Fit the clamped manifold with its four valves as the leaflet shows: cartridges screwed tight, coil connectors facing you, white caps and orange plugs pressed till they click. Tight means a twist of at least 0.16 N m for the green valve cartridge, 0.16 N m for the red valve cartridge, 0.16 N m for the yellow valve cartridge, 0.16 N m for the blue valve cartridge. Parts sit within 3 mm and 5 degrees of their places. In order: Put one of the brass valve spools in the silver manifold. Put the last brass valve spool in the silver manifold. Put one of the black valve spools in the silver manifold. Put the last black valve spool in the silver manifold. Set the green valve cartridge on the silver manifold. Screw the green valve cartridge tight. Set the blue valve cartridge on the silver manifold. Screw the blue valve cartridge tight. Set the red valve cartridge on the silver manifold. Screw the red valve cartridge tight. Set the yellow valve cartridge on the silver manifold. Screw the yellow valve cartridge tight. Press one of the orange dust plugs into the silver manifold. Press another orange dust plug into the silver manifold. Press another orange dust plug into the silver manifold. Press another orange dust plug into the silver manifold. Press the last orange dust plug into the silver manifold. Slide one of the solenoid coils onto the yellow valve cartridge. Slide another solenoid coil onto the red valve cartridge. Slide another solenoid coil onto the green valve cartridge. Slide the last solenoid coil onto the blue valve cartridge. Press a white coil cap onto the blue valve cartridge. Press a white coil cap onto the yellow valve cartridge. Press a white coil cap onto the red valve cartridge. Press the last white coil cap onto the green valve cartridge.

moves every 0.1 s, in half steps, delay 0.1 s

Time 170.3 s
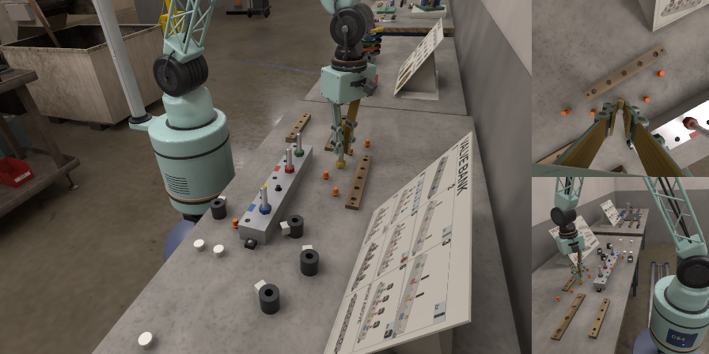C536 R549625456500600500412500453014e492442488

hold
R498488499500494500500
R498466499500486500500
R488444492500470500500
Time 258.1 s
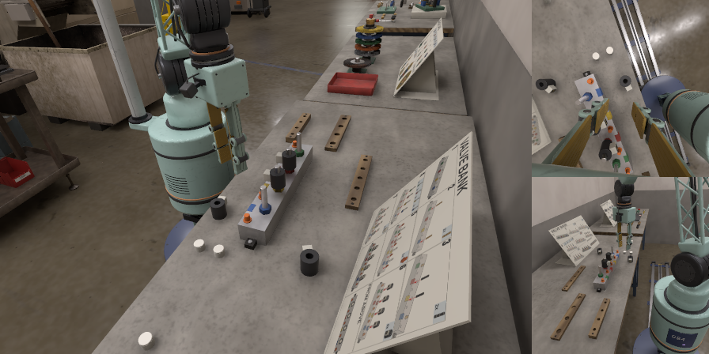C536 R469605417502600501434501575058e440427484

R452566472496438505500
R466568481497446503500
R482562490497460503500
R491546495497474503500
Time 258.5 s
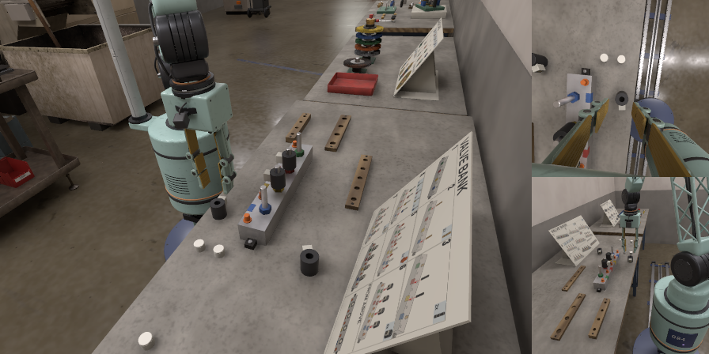C536 R459619410502600501407501536058e440433466

R497524501497488503500
R500508500
hold
hold
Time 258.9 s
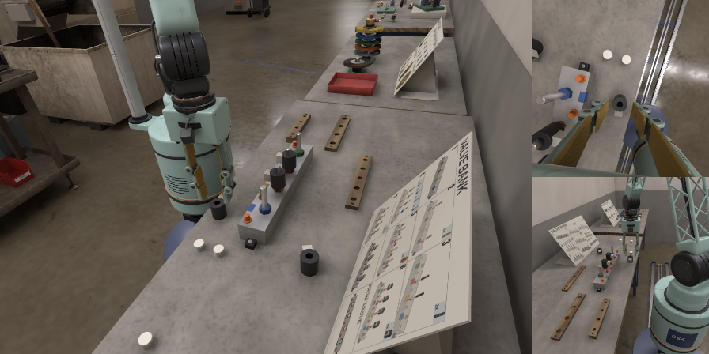C536 R458623410501600500404500528058e441435464

R501522498
R501544498
R501548496
R500534500
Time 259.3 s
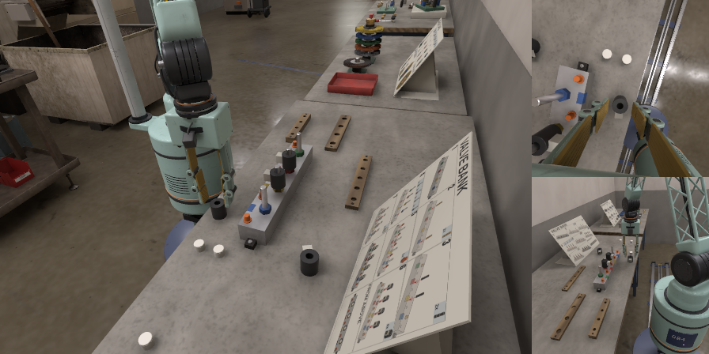C536 R458629410500600500404500528058e444438457

R500516500
hold
hold
hold
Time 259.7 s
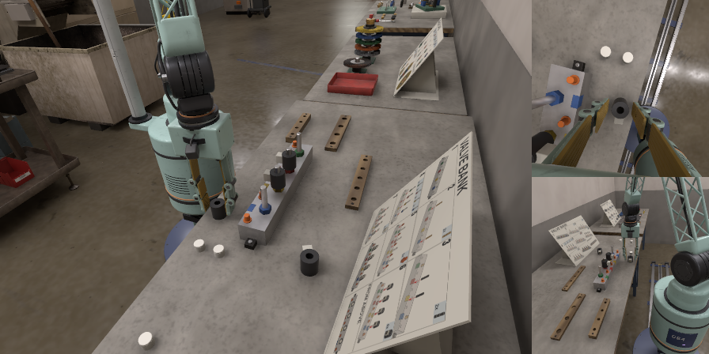C536 R458632410500600500404500528058e444439455

hold
R499500502500500500460
R500500500500500500460
R500500500500500500460
R500500500500500500460
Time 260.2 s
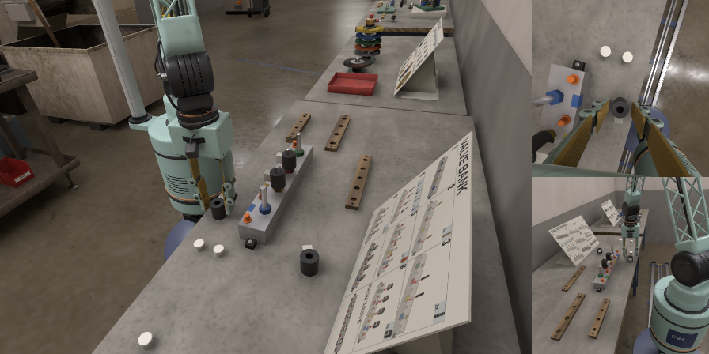C536 R458632410500600500404500528050e444439455

R500500500500500500462
hold
R500488500500496500500
R501464503500490500500
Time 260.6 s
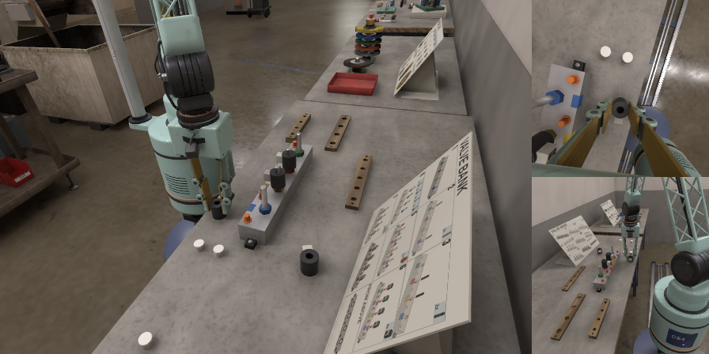C536 R458632410500600500404500528038e444439455

R506432508500480500500
R518406516500468500500
R535396530502456501500
R551400543502448501500
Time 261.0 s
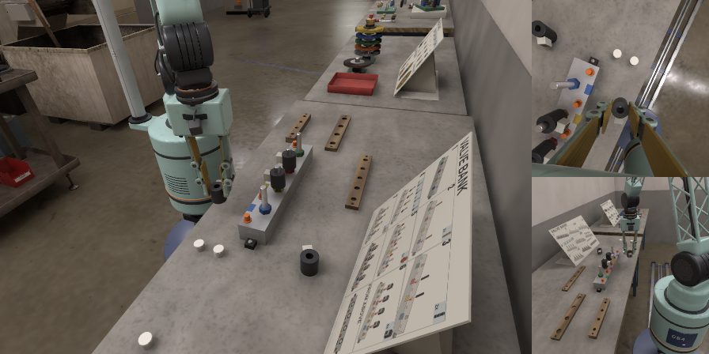C536 R462614413500600499400500505038e441430474

R568418557502444501500
R581434571503442499500
R589450578503440499500
R592462581505440497500
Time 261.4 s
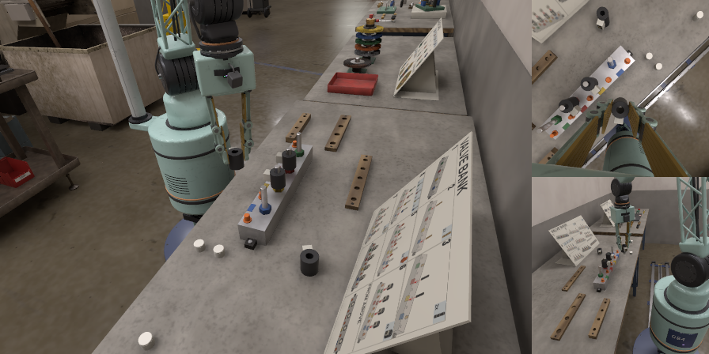C536 R475600424498600498405498470038e441425491

R592474581508440496500
R594484582508442496500
R591490583508444496500
R591496583506446495500
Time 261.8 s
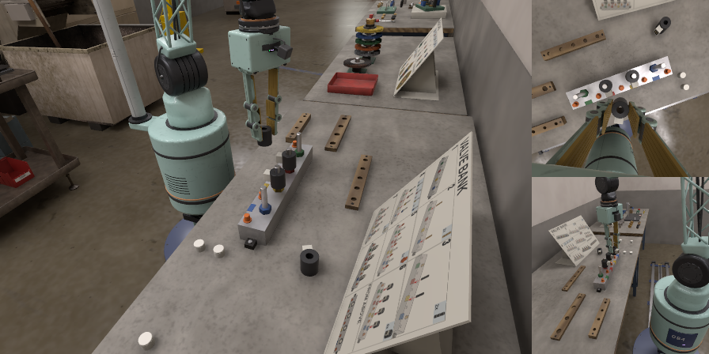C536 R495595441497600497426496433038e444423502

R589500578506450494500
R581506571508458494500
R566512556508466496500
R543522536506476495500
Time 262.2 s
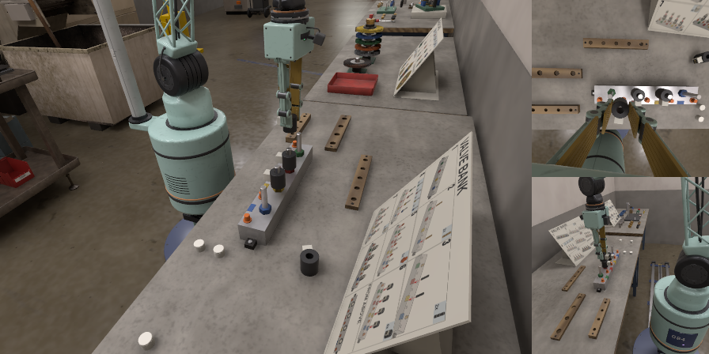C536 R512596456498600498452497412038e450424507

R521522519506486495500
R506514506
R501504503
hold
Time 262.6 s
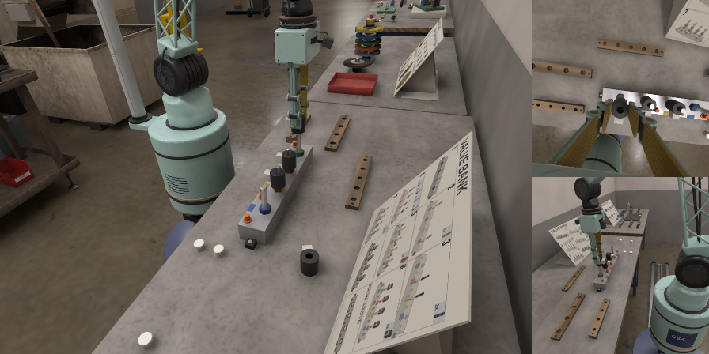C536 R517599460500600500460500408038e455425505

hold
R503502499
R503504497
R503504497
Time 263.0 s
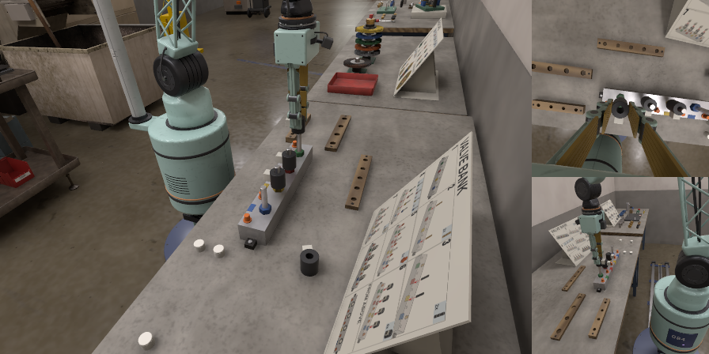C536 R517600460500600500460500408038e455425505

R501504498
R500510500
R500518500
R500538500
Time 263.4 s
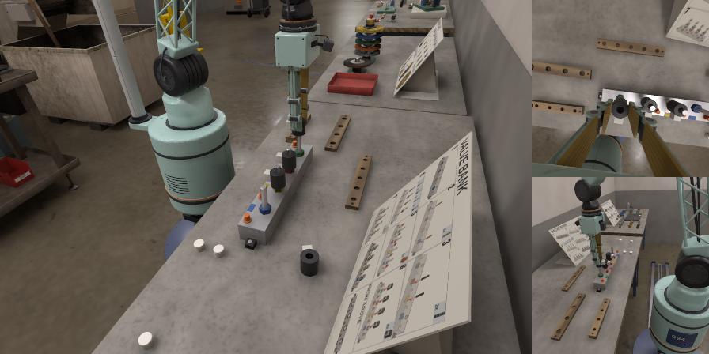C536 R517602459500600500460500408038e457426503

R500554500
R500560500
R500550500
R500534500
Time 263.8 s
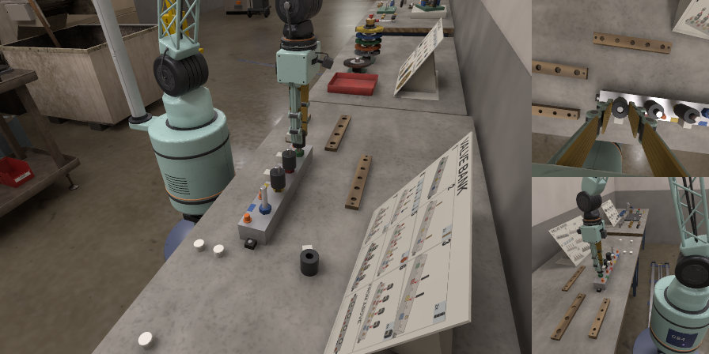C536 R517612459499600500460500408038e464428498

R500520500
hold
hold
hold
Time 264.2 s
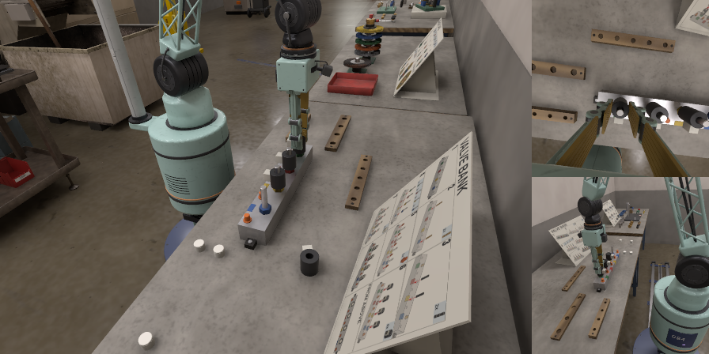C536 R517616459500600500460500408038e468430495

R500500500
R500500500500500500520
hold
hold
hold
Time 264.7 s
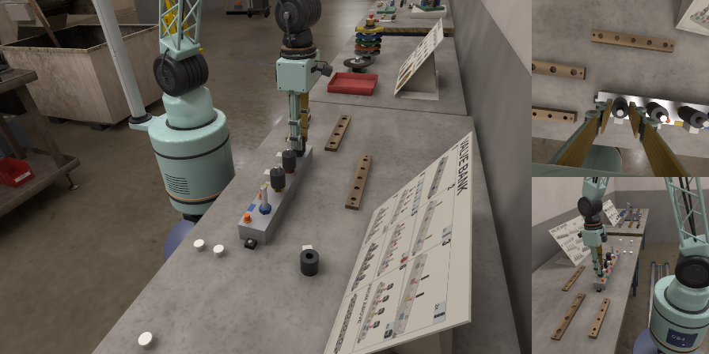C536 R517616459500600500460500408047e468430495

hold
hold
R500496500
R500478500
R499452497
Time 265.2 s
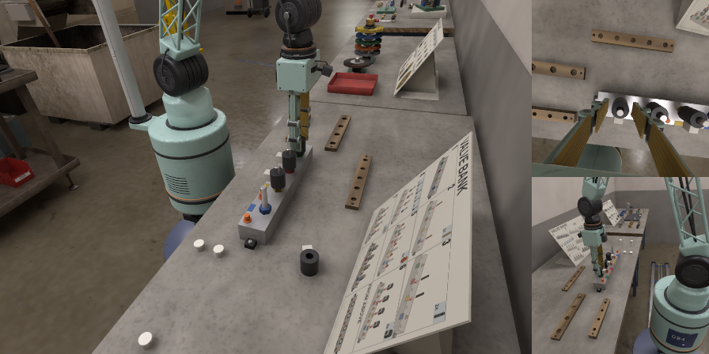C536 R517616459500600500460500408058e468430495

R498430485500504500500
R499422464500510500500
R500446427500522500500
R497476394499530502500
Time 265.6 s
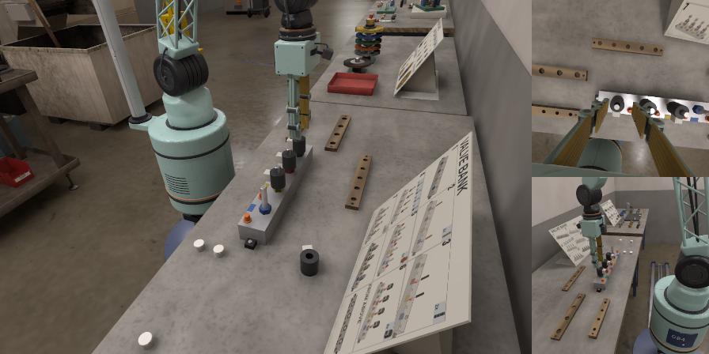C536 R517603456501600500457500410058e458426501

R497498374501534503500
R496500373499536502500
R496502371497540501500
R496502371495540503500
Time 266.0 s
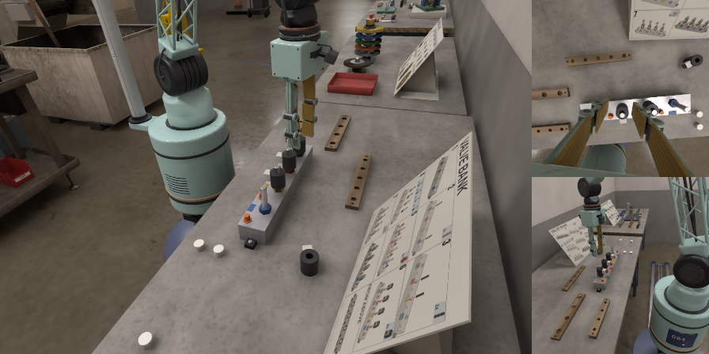C536 R516600429501600502435502424058e460430486

R496502371495540503500
R496504373493542502500
R496508373494542500500
R496514373496540501500
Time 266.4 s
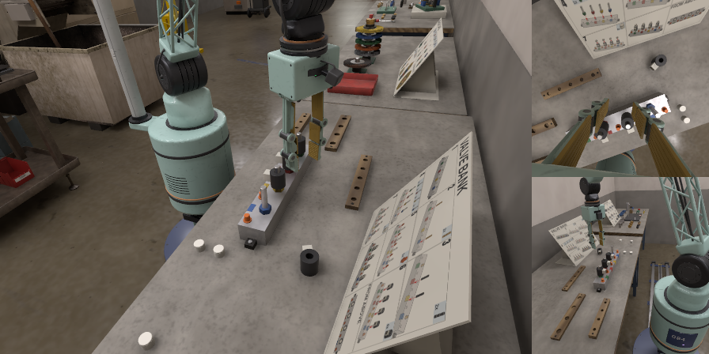C536 R515600403500600502415501447058e464437470

R496522373496540501500
R497532375495540503500
R496544384494538500500
R498560393494536500500
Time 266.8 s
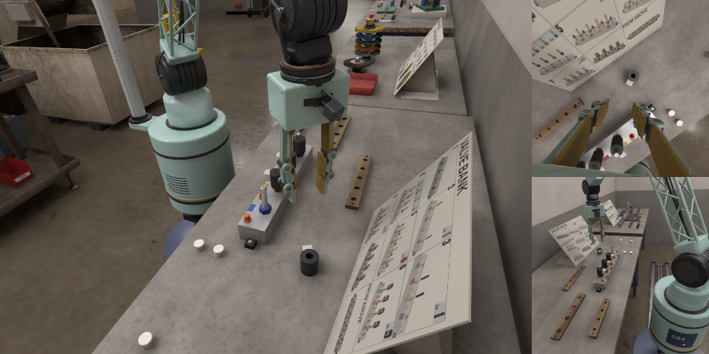C536 R514604377500600503404500473058e467447451

R496572419494532500500
R500578448494524500500
R499564475494516500500
R500548487494510500500
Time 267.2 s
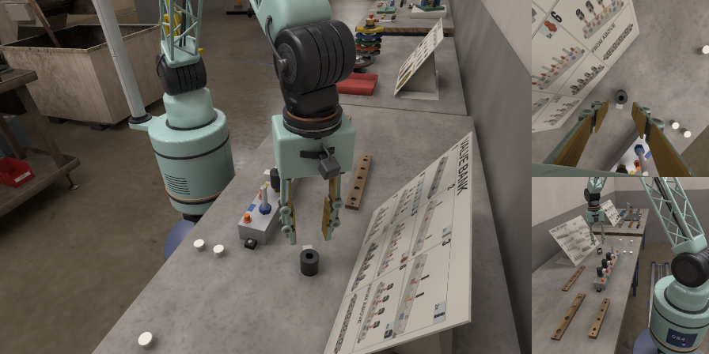C536 R513619363500600502400500493058e471457438

R499526497494506498500
hold
hold
hold
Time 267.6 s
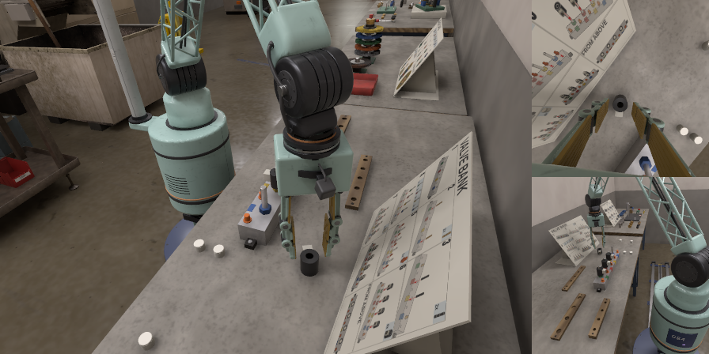C536 R513623362500600500400500497058e472458437

R500524500
R500544500
R501550498
R500534500
